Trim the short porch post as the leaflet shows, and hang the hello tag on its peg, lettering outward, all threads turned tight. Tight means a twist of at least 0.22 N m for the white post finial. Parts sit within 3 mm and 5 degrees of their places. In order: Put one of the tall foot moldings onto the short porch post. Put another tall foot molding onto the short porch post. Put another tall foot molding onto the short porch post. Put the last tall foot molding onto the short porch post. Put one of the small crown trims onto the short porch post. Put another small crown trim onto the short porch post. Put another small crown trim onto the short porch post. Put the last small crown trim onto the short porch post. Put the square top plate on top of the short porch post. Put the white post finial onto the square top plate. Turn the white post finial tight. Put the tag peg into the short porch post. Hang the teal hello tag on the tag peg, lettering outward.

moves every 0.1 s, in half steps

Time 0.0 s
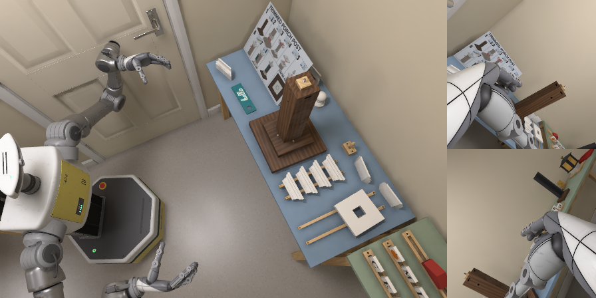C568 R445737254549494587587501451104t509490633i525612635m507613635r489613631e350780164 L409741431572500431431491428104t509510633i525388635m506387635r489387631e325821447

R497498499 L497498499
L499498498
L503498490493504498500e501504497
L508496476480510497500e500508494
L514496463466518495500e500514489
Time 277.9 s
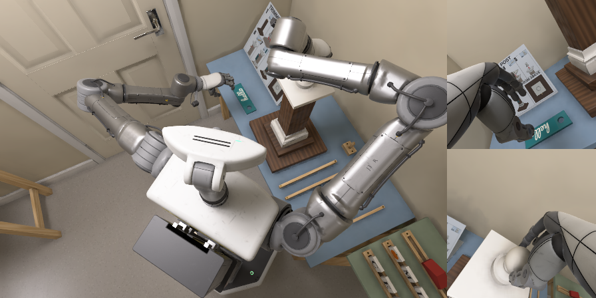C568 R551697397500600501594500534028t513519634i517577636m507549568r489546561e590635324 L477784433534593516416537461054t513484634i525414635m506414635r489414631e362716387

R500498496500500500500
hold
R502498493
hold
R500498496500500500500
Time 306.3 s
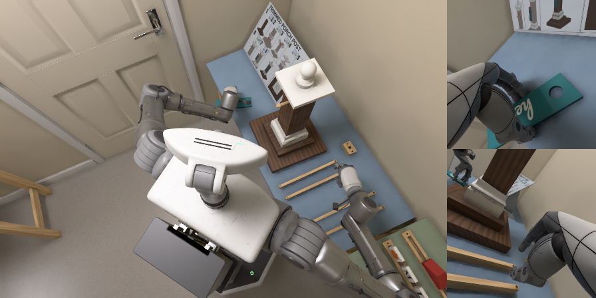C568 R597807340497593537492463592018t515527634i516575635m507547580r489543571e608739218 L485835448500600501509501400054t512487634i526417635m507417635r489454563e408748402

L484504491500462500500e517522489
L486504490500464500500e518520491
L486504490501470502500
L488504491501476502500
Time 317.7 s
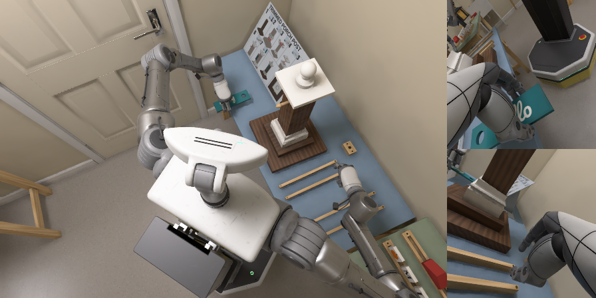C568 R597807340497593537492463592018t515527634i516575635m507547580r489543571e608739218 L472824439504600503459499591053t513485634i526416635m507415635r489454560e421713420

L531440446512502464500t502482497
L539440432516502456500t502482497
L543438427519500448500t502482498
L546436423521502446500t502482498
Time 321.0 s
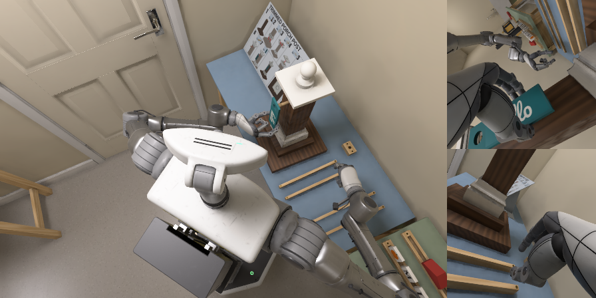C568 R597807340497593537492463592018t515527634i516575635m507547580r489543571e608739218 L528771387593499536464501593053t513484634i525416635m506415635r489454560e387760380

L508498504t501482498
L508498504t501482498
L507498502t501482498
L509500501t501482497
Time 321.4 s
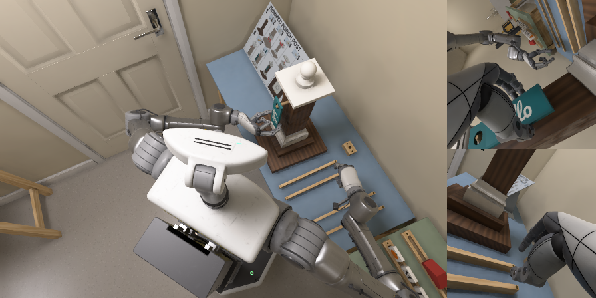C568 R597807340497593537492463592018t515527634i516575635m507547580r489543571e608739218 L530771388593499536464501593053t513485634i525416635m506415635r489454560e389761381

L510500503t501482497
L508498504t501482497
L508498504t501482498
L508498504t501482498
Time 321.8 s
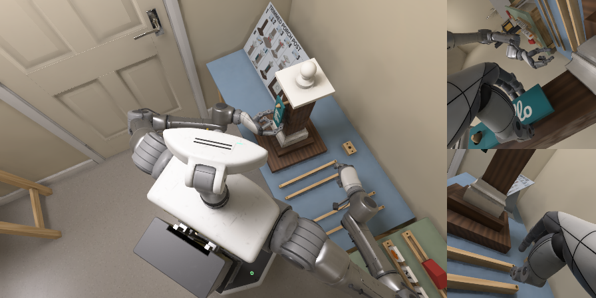C568 R597807340497593537492463592018t515527634i516575635m507547580r489543571e608739218 L532771388593499536464501593053t513484634i525416635m506415635r489454560e391761382

L508498504t501482498
L508498504t501482497
L508498504t501482497
L508498504t501482497
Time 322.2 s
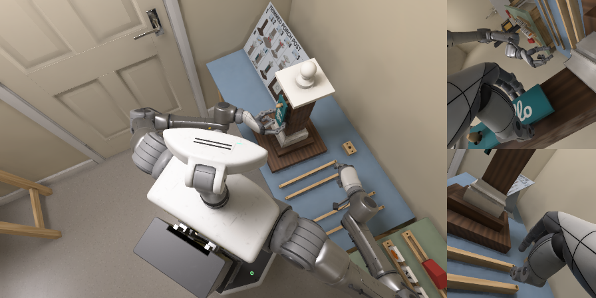C568 R597807340497593537492463592018t515527634i516575635m507547580r489543571e608739218 L534771389593499536464501593053t513484634i525416635m506415635r489454560e393762383

L507498502t501482498
L507500502t501482498
L505502502t501482498
L503502501t501482497
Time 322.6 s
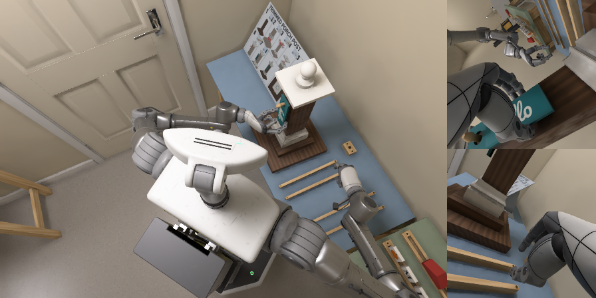C568 R597807340497593537492463592018t515527634i516575635m507547580r489543571e608739218 L536771390593499536464501593053t513485634i525416635m506415635r489454560e395762384

L500504500t501482497
Lt501482497
Lt501482497
Lt501482498
Lt501482498
Lt501482498
Lt501491499i500505500m500505499
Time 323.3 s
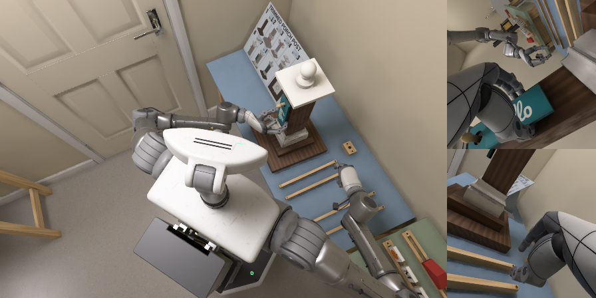C568 R597807340497593537492463592018t515527634i516575635m507547580r489543571e608739218 L536772390593499536464501593053t513485634i525416635m506415635r489454560e396762384

Lt500500499i500500501m500501500
Lt500501500i500499500m500499500
hold
Lt500500501i500499499m500499500
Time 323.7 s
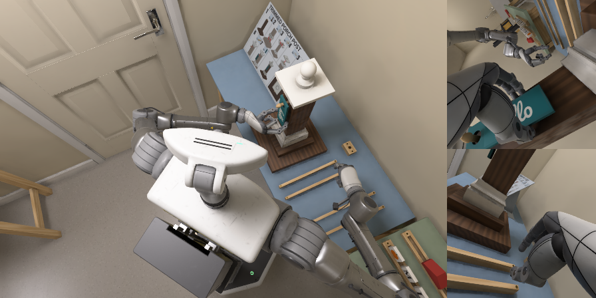C568 R597807340497593537492463592018t515527634i516575635m507547580r489543571e608739218 L536772390593499536464501593057t512487634i526414636m507414635r489454560e396762384

Lt500501500i500498500m500499500
Lt499504500i500495500m500495500r500500501
Lt499506499i500493500m500493500r500502505
Lt499504500r500501506
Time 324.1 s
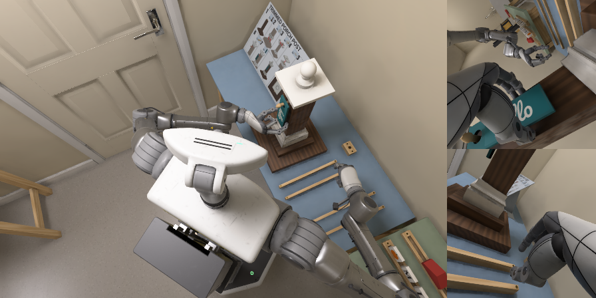C568 R597807340497593537492463592018t515527634i516575635m507547580r489543571e608739218 L536772390593499536464501593065t512490634i526409635m507409635r489454562e396762384

Lr500501506
Lr500501506
hold
L492500496r500501503
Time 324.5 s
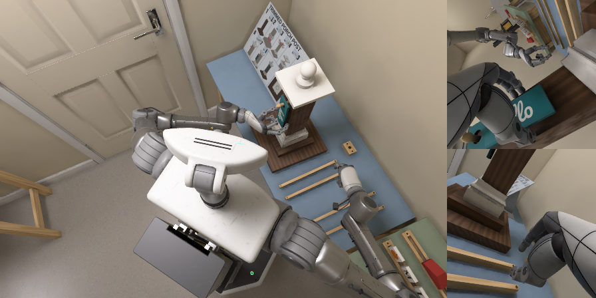C568 R597807340497593537492463592018t515527634i516575635m507547580r489543571e608739218 L536772390593499536464501593070t512492634i526407635m507407635r489456570e396762384

L485500495
L472498489r500500501e477490496
L460498483
L447498477
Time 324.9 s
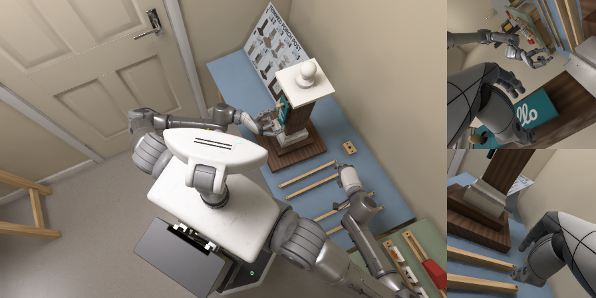C568 R597807340497593537492463592018t515527634i516575635m507547580r489543571e608739218 L533772389593499536464501593070t512492634i526407635m507407635r489457571e391761382

L440498475
L435502473
L432508472
L437510474
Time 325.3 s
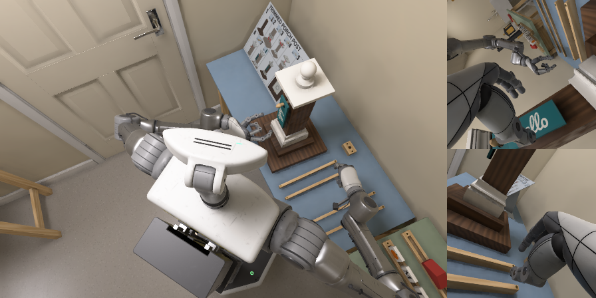C568 R597807340497593537492463592018t515527634i516575635m507547580r489543571e608739218 L520772383593500536464501593070t512492634i526407635m507407635r489456571e378758375

L447510479
L465508485
hold
L497500497
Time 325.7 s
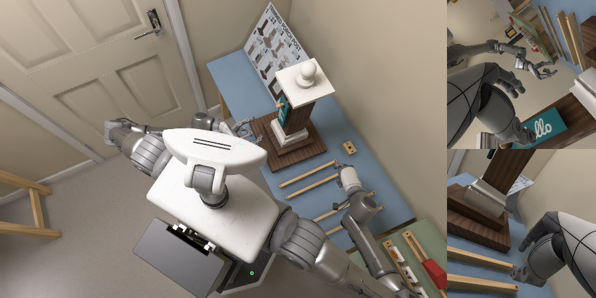C568 R596807340497593537492463592018t515527634i516575635m507547580r489543571e608739218 L510774379593499536464501593070t512492634i526407635m507407635r489456571e371756369

hold
hold
hold
hold
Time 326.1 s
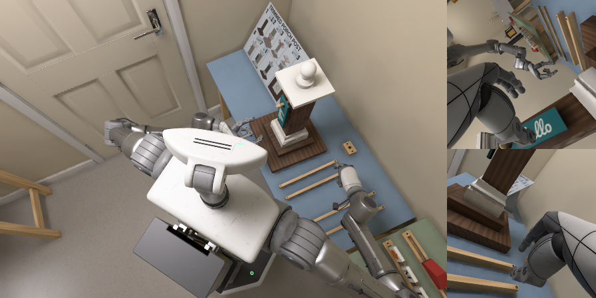C568 R597807340497593537492463592018t515527634i516575635m507547580r489543571e608739218 L510774379593499536464501593070t512492634i526407635m507407635r489456571e371756369

hold
hold
hold
hold
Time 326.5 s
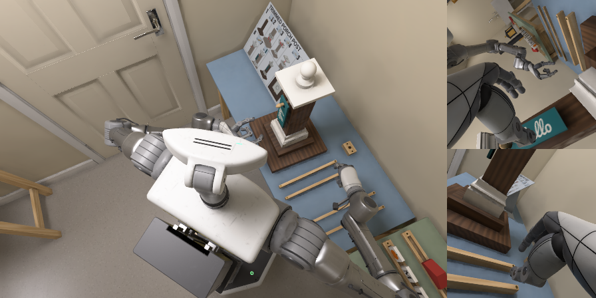C568 R597807340497593537492463592018t515527634i516575635m507547580r489543571e608739218 L510774379593499536464501593070t512492634i526407635m507407635r489456571e371756369

done
